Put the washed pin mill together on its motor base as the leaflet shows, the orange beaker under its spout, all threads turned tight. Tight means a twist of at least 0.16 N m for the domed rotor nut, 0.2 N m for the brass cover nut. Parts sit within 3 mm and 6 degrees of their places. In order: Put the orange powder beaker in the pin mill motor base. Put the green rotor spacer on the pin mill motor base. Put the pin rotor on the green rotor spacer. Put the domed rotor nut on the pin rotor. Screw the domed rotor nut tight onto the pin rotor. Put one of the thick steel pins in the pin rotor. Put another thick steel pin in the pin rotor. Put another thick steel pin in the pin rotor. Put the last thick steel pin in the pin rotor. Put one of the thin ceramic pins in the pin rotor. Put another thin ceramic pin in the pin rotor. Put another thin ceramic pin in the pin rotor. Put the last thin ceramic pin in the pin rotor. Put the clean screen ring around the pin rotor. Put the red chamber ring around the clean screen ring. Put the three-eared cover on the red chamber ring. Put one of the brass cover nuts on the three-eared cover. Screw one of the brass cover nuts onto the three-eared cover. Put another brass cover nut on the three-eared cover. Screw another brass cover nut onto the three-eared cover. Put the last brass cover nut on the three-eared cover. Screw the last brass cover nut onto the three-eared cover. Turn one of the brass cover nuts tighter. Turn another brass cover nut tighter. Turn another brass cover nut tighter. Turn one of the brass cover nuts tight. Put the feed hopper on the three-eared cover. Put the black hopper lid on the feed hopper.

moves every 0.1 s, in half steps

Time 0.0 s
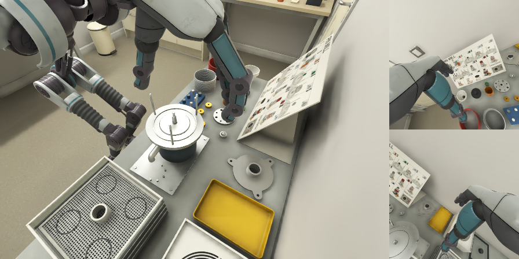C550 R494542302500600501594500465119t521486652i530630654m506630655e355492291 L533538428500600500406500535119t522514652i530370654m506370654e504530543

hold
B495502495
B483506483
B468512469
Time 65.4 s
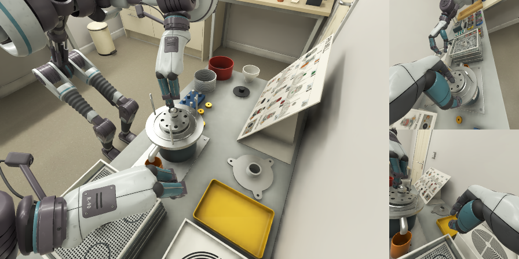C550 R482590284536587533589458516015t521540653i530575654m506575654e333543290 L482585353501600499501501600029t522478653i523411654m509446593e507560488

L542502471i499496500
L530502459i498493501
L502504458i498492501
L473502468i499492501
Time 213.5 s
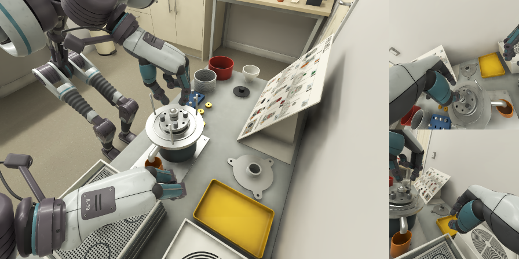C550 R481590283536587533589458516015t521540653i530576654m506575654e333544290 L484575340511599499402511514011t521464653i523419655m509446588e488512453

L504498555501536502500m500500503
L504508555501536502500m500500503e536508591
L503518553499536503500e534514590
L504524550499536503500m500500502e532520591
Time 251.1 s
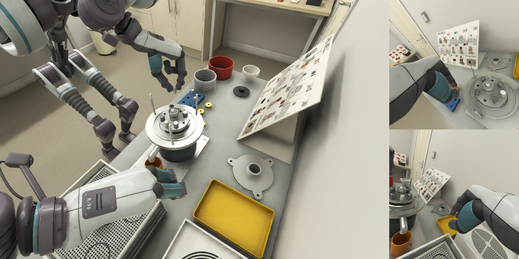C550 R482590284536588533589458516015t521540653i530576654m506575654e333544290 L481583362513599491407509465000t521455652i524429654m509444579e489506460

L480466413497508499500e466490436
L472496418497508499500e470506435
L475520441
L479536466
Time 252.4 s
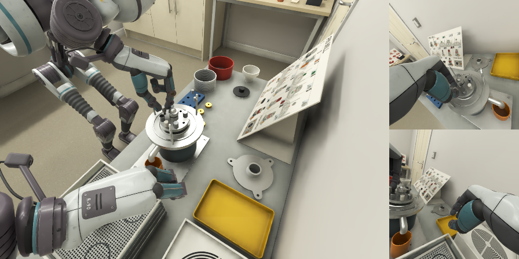C550 R481590283536587533589458516015t521540653i530576654m506575654e333544290 L475586344514598489405510470000t521455653i524429654m509444579e483509444

L500506500
L500508500
L500508500
L500508500
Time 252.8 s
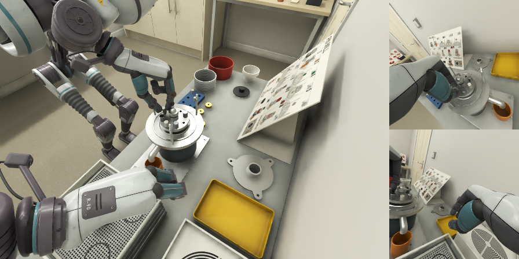C550 R481590283536587533589458516015t521540653i530576654m506575654e333544290 L475587344515598490405511470000t521455653i524428654m509444579e483510444

L500500500
hold
hold
hold
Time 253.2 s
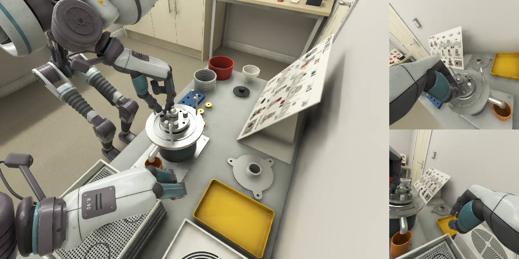C550 R482590283536587533589458516015t521540653i530576654m506575654e333544290 L475587344515598490405511470000t521455653i524428654m509444579e483510444

hold
hold
hold
L500498500
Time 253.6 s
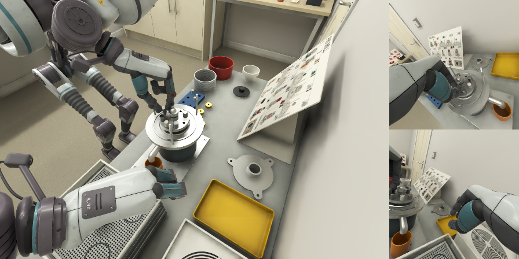C550 R481590283536587533589458516015t521540653i530576654m506575654e333544290 L475587344515598490405511470000t521455653i524428654m509444579e483510444

L500494500
hold
L501498502
hold
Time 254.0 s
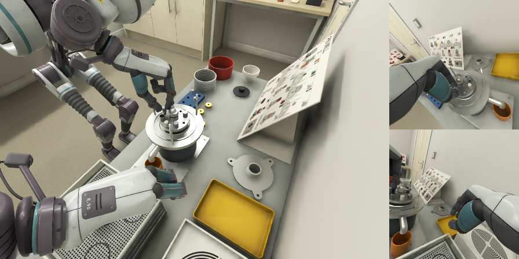C550 R481590283536587533589458516015t521540653i530576654m506575654e333544290 L475586345515598490405511470000t522455653i524428654m509444579e483510444

L503502501
L500504500
L500506500
L500506500
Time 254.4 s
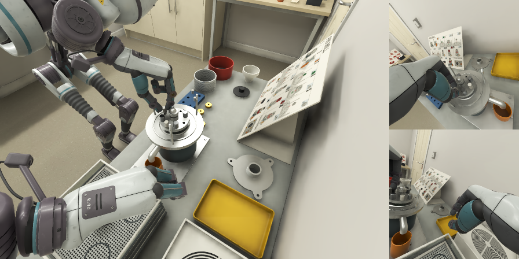C550 R481590283536587533589458516015t521540653i530576654m506575654e333544290 L475587345515598490405511470000t522455653i524428654m509444579e483510444

L500508500
L500500500
hold
hold
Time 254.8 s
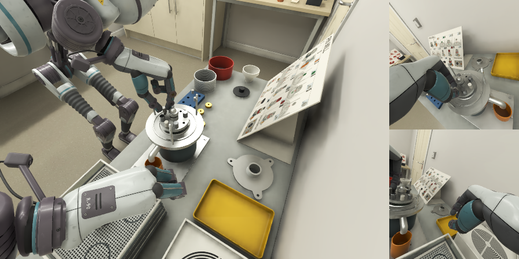C550 R481590283536587533589458516015t521540653i530576654m506575654e333544290 L475587345515598490405511470000t522455653i524428654m509444579e483510444

hold
hold
hold
hold
L500498500
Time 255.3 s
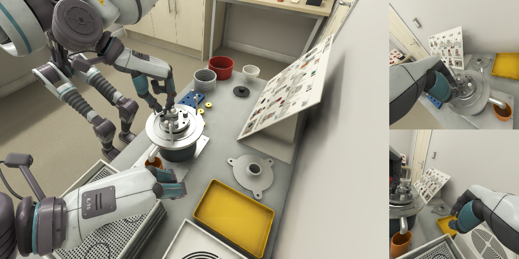C550 R481590283536587533589458516015t521540653i530576654m506575654e333544290 L475587345515598490405511470000t522455653i524428654m509444579e483510444

L500494500
L498494501
L496498502
hold
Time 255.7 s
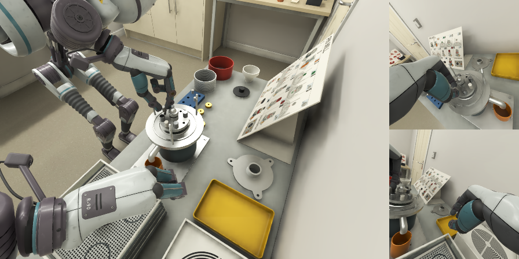C550 R481590283536587533589458516015t521540653i530576654m506575654e333544290 L475586345515598490405511470000t522455653i524428654m509444579e483510444

L498504501
L500506500
L500506500
L500506500
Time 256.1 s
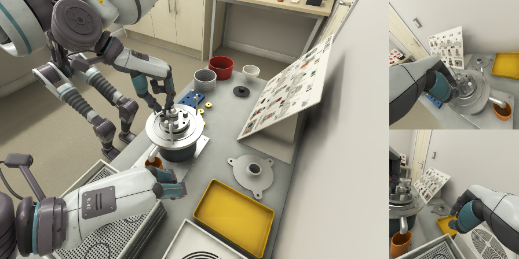C550 R482590283536587533589458516015t521540653i530576654m506575654e333544290 L475587345515598490405511470000t522455653i524428654m509444579e483511444

L500508500
L500508500
L500506500
L500504500
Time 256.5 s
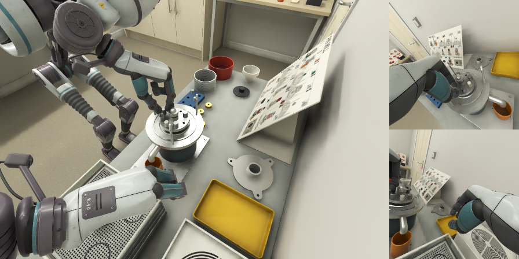C550 R481590283536587533589458516015t521540653i530576654m506575654e333544290 L475589345515598490405511470000t522455653i524428654m509444579e483511444

hold
hold
hold
L500500500500502500500t502491497i501509497
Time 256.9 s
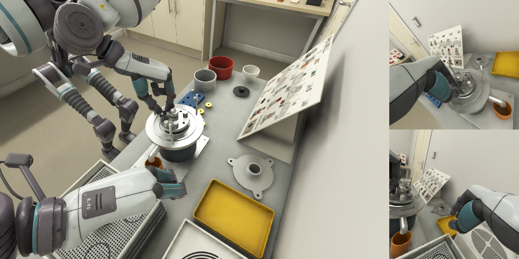C550 R482590283536587533589458516015t521540653i530576654m506575654e333544290 L475589345515598490405511470000t522455653i524428654m509444579e483512444

L500500500500504500500t501497499i501503499
L498500501500500500500t500501500i500499500
L497500499
L495500498500498500500t500501500i500499500
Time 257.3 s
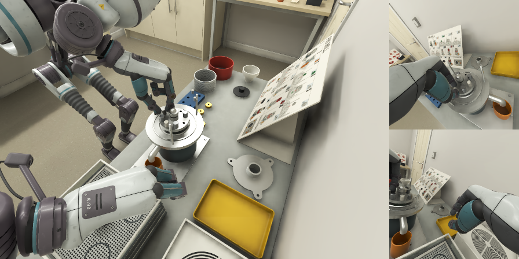C550 R482590283536587533589458516015t521540653i530576654m506575654e333544290 L474589345515598490405511471001t521457653i524427655m509444579e484512444

Li500499500
L497500499t500503500i499497500
hold
L498496501500502500500t500502500
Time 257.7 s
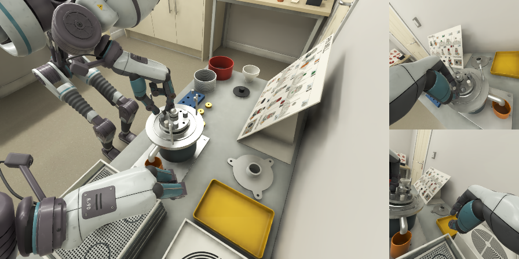C550 R481590283536587533589458516015t521540653i530576654m506575654e333544290 L474589345515598490405511470004t521459653i524424655m509444579e483512443

L498492501
L500484500
L500482500t500501500m500500502
L500486500m500502505
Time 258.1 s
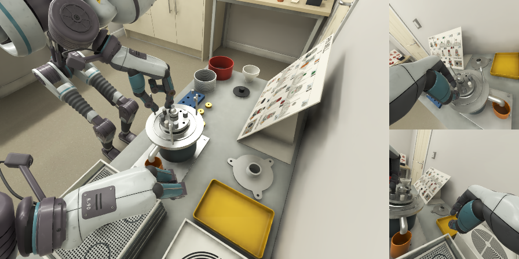C550 R481590283536587533589458516015t521540653i530576654m506575654e333544290 L474586345515598489405511471006t521460653i524424655m509444580e483510444

Lm500501509
Lm500501505
Lm500500503
L500498500i500499500m500500503
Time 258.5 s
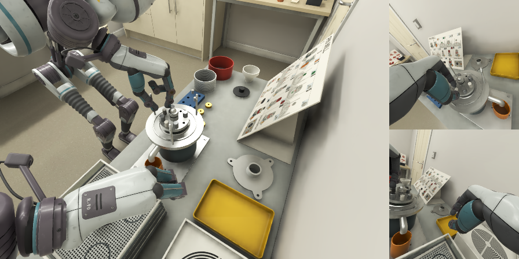C550 R482590283536587533589458516015t521540653i530576654m506575654e333544290 L474585345515598489405511471005t521460653i524423655m509446586e483510444

L500486500e494486502
L503470501t500503500i500498500m500500503
L504452505500506500500i499497500m500500503
L509442511503514501500t500503500
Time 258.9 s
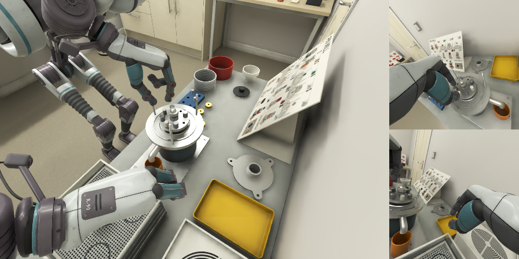C550 R481590283536587533589458516015t521540653i530576654m506575654e333544290 L474578345514598489404511474009t521463653i523421655m509446591e483507446

L517448519503524501500i500499500m500500503
L524462525503532501500e523478569
L526474530503538501500e527482578
L525480533503538501500
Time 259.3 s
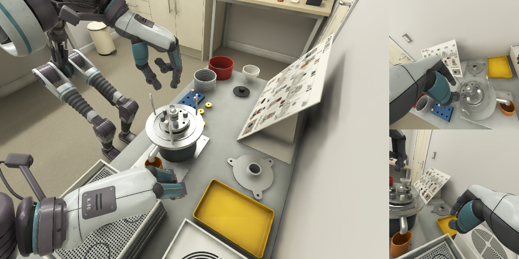C550 R482590283536587533589458516015t521540653i530576654m506575654e333544290 L479570351511599489401511498010t521464653i523420655m509446593e486502459

L523490534503538501500
L524496536503540501500
L522504536503540501500e541540582
L521508539503538501500e543554582
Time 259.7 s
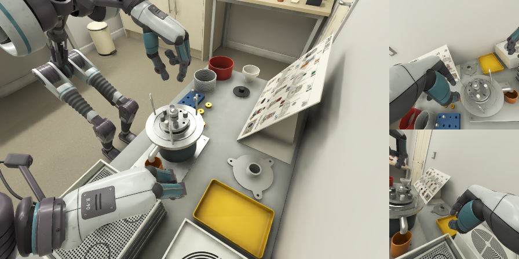C550 R481590283536587533589458516015t521540653i530576654m506575654e333544290 L483570358508599489404510526010t521464653i523420655m509446593e494505476

L520512537502538499500
L519514535502538499500
L517518534502538499500
L515522535503538501500
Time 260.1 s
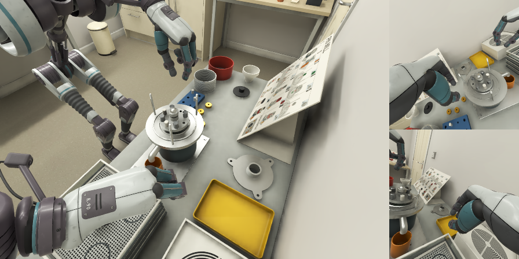C550 R481590283536587533589458516015t521540653i530576654m506575654e333544290 L487573365506599489415511552010t521464653i523420655m509446593e500514493

L514524533504538498500e513530573
L513524531502538499500e510530570
L511526530502538499500e509534568
L511526530502538499500e507532567
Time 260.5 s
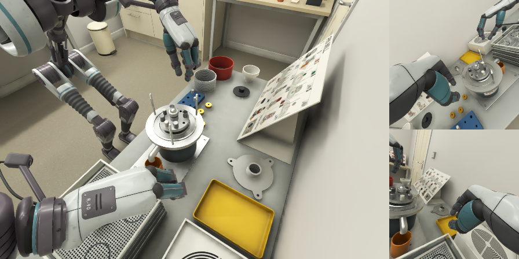C550 R481590283536587533589458516015t521540653i530576654m506575654e333544290 L489579372504599490433510574010t521464653i523420655m509446593e502521507

L511530530502540499500
L511530530502540499500
L510530528502538499500
L510530528502538499500
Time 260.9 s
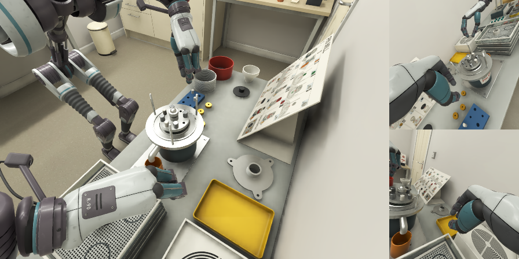C550 R482590283536587533589458516015t521540653i530576654m506575654e333544290 L491584378503599490454510588010t521464653i523420655m509446593e503528519

L509532527502538499500e499528544
L510532528501538497500e496522543
L509532527501538497500
L510532528501538497500
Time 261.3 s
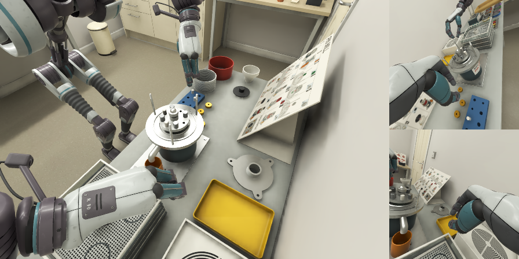C550 R481590283536587533589458516015t521540653i530576654m506575654e333545290 L493592384503600491484510598010t521464653i523420655m509446593e503534528

L511530526499540498500
L509532527499540498500
L510532528501538497500
L512530528501538497500
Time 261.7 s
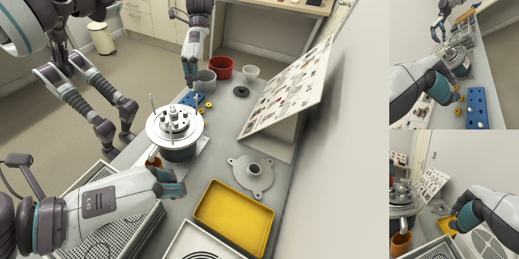C550 R482590283536587533589458516015t521540653i530576654m506575654e333544290 L495598390502599490512510599010t521464653i523420655m509446593e502541533

L512532528501536497500e499530513
L513532529499532498500
L513528531499524498500
L513526531502514499500
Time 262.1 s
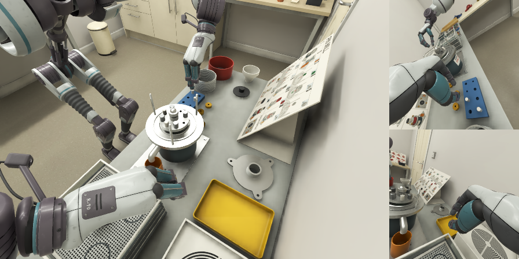C550 R481590283536587533589458516015t521540653i530576654m506575654e333544290 L497604395502599489531510594010t521464653i523420655m509446593e502548537

L509516520
L503506507500502500500
hold
hold
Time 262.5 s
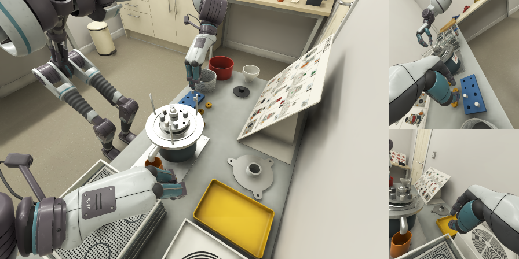C550 R481590283536587533589458516015t521540653i530576654m506575654e333544290 L499606398502599489534510594010t521464653i523420655m509446593e501550539

L498518501
L499538503502498499500
L499554503e501514502
L498558501500496500500e501514497
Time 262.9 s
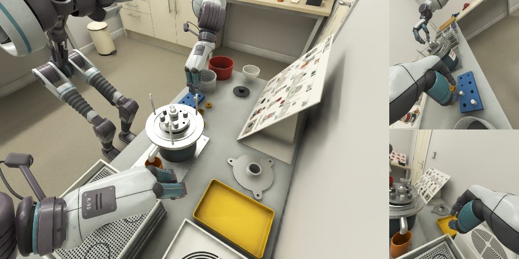C550 R482590283536587533589458516015t521540653i530576654m506575654e333544290 L499614398502599490533509594010t521464653i523420655m509446593e502552539

L498552501
L498540501
L501528502
L500520500t500499500i500501500
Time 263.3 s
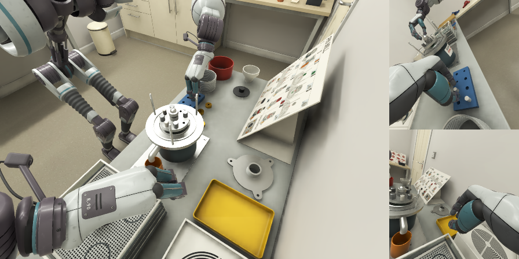C550 R481590283536587533589458516015t521540653i530576654m506575654e333544290 L498621398502599490532509594010t521464653i523420655m509446593e502556539

L500510500500502500500t500496500i500505500
L500504500500504500500
L500500500500504500500t500496500i500505500
Lt500496500i500505500
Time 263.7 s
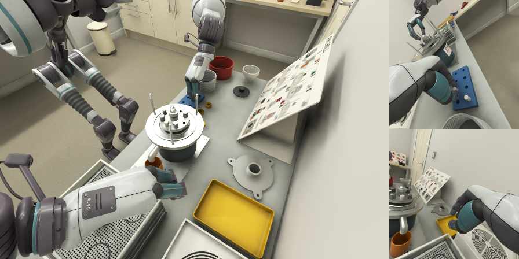C550 R481590283536587533589458516015t521540653i530576654m506575654e333544290 L498623398502599490534509594003t521459653i524426655m509446593e502557539

Li501505500
Lt500496500i501505500
Lt500501500i500501500
Lt501496499i501505498m500500498
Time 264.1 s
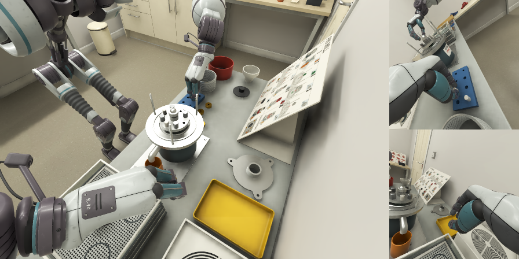C550 R481590283536587533589458516015t521540653i530576654m506575654e333544290 L498623398502599490534509594000t521458653i524429655m509446593e502557539

Lt501491497i501510496m500501496
Lt501487496i502512496
Lm500500496
Li502512496m500500496
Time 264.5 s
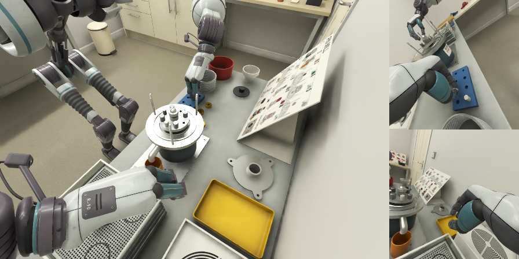C550 R481590283536587533589458516015t521540653i530576654m506575654e333544290 L498623398502599490534509594000t521456653i525430655m509446588e502557539

Lt502488497m500500496
Lt502487496m500500496
Li502513496m500500496
L500498500m500500496
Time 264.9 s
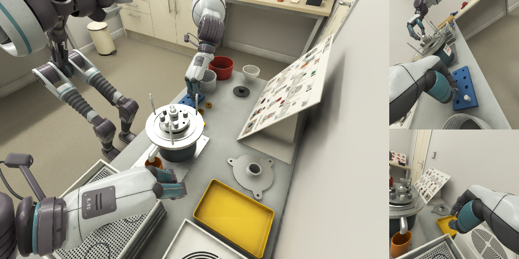C550 R481590283536587533589458516015t521540653i530576654m506575654e333544290 L498623398502599490534509594000t521456653i524430655m509446583e502557539

L500488500m500500496
L500476500
L499458494i502513495m500499498e501478497
L496442486500504500500e503470488
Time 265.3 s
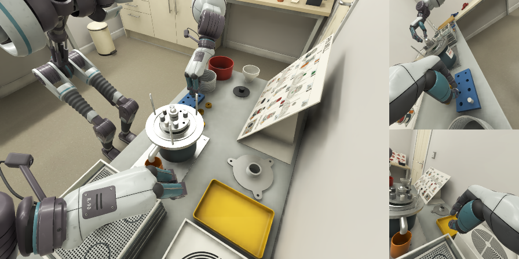C550 R482590283536587533589458516015t521540653i530576654m506575654e333544290 L498618398502599490534509594000t521456653i524431655m509446579e502555539

L493424468500514500500e510470463
L489416453501522502500e515474444
L486414441500528500500e518478425
L484418433500532500500e518478410
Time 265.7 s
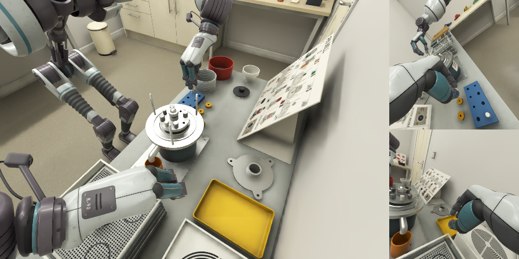C550 R482590283536587533589458516015t521540653i530576654m506575654e333544290 L495599388500599489550509586000t521456653i524431655m509445579e504549528

L483424429502534499500e516478400
L485424424500534500500e513482392
L483432418500534500500e508482386
L486440415500534500500e502482377
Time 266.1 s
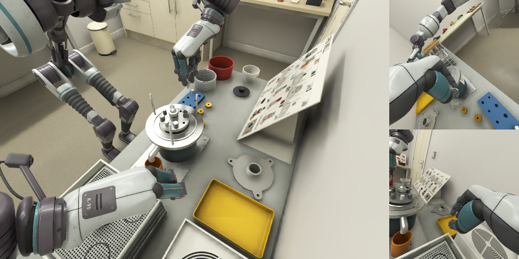C550 R481590283536588533589458516015t521540653i530576654m506575654e333544290 L492585374498599490567509573000t521456653i524431655m509445579e507545506

L487444408500534500500e495480370
L490456404500534500500e487484362
L492470399500534500500e478492357
L496484398500532500500e470500357
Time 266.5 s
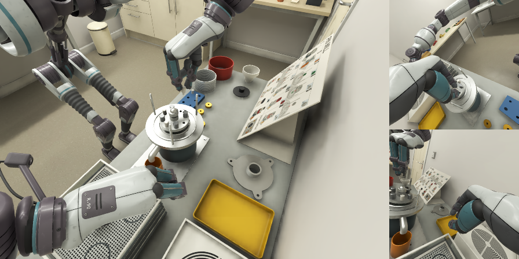C550 R481590283536588533589458516015t521540653i530576654m506575654e333544290 L490575354495599491584510554000t521456653i524431655m509445579e505542478

L501508404501528497500e464508363
L504528418501524497500e462514384
L503544446499514498500e475520426
L504546472499506498500e488518466
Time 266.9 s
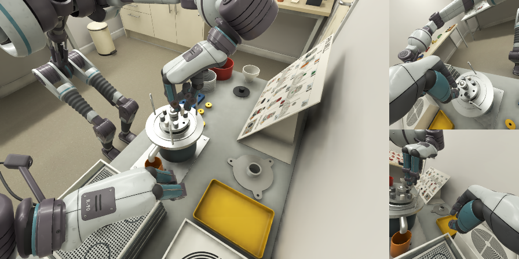C550 R481590283536587533589458516015t521540653i530576654m506575654e333544290 L490581336493599492592509538000t521456653i524431655m509445579e498545454

L506538493
L503526501
L501514502
hold
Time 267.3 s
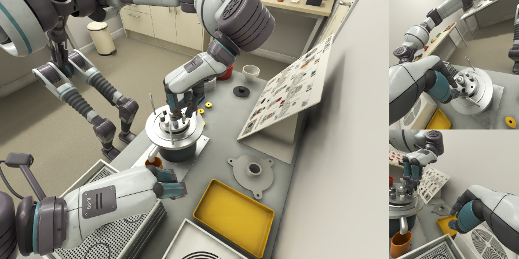C550 R482590284536587533589458516015t521540653i530576654m506575654e333544290 L490585336494599492592509538000t521456653i524431655m509445579e497548453

L500500500
hold
hold
L501502502501500497500
L499504503
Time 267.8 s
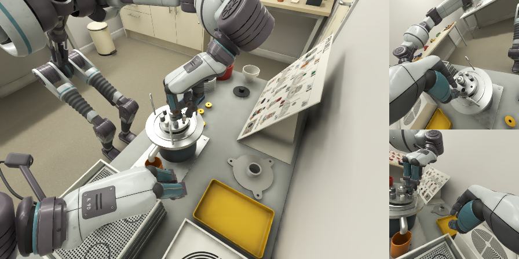C550 R482590283536587533589458516015t521540653i530576654m506575654e333544290 L491586336495600492592508538000t521456653i524431655m509445579e497548453

L498504501501500497500
L498506501t503487496i502512496m500499500
L500506500
L500508500
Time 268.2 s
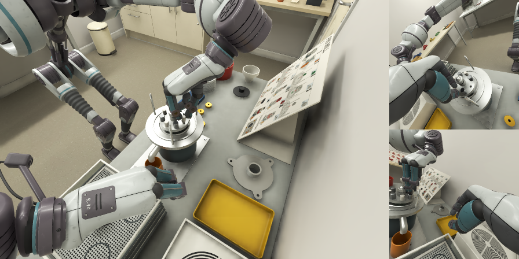C550 R481590283536587533589458516015t521540653i530576654m506575654e333544290 L490587336496600493592507538000t522456653i524430655m509444579e498548453

L500508500
L500508500
hold
L500504500
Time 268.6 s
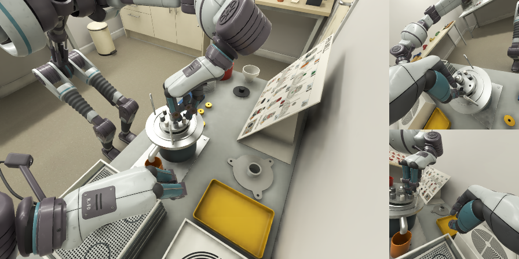C550 R482590283536587533589458516015t521540653i530576654m506575654e333544290 L490588336496600493592507538000t522456653i524430655m509444579e498549453

hold
hold
hold
L500500500500502500500t501493498i501506498
L500500500500504500500t500501500i500501500
